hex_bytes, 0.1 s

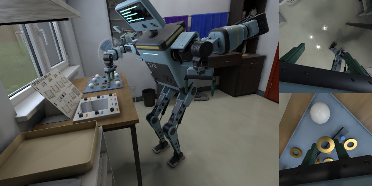R -311 400 1366, -1 100 1, -48 1 -88, 47. L 271 302 669, 1 100 0, -86 1 52, 110. Base. Camera 474, -3 39 92, 100 9 0

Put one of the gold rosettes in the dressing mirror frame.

83691F7C380180087AA89800800800800800800000800800800
